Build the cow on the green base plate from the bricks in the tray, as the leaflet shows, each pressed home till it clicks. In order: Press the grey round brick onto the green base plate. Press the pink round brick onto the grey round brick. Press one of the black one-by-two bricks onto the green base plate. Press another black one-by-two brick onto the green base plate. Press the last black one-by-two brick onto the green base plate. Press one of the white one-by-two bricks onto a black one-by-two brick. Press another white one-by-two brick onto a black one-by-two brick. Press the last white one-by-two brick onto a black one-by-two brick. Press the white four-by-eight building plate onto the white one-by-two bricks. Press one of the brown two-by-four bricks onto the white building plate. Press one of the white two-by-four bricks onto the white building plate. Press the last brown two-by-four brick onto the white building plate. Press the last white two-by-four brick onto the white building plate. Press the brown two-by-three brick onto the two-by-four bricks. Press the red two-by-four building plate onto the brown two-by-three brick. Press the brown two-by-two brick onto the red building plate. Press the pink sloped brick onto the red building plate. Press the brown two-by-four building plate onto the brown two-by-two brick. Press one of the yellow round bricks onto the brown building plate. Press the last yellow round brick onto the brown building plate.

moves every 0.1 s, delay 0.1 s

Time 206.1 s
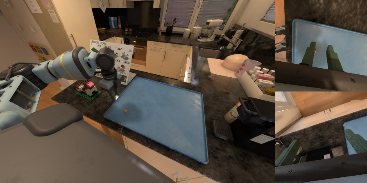C543 R589558240501600500413501549110e621507170 L471598335499600500542500591027e399554324 E530543

L524526482
L512520491
L504512497
hold
hold
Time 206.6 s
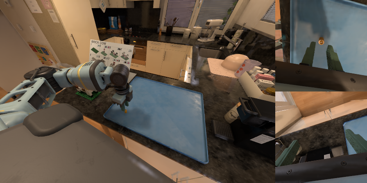C543 R589558240501600500413501549110e621507170 L480609328499600500542500591027e405559326 E530543

hold
L500505501
L499511501
L499515500
L500516500
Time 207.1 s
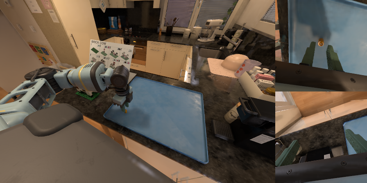C543 R589558240501600500413501549110e621507170 L480612329500600500542500591027e404561326 E530543

L500514500
L500510500
L500506500
L500503500500500500480
L500501500
